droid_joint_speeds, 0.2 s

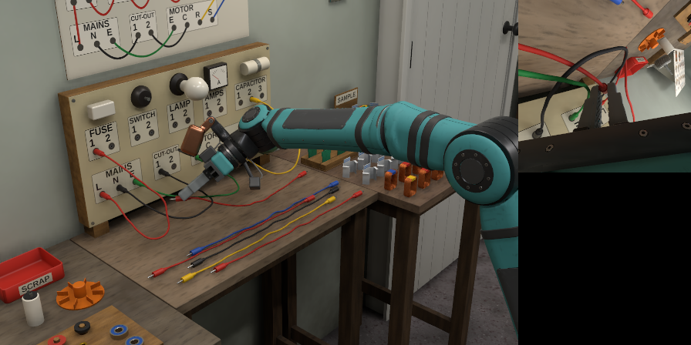R joints 27 21 82 58 64 -66, 920 -244 109, 62 54 -57, -42 84 33, 10. Base. Camera 294 852 723, 34 -84 -41, -93 -37 -3

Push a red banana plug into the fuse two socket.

[0.01, -0.10, 0.06, 0.23, -0.24, 0.83, 1.00, 0.000, 0.000, 0.00]
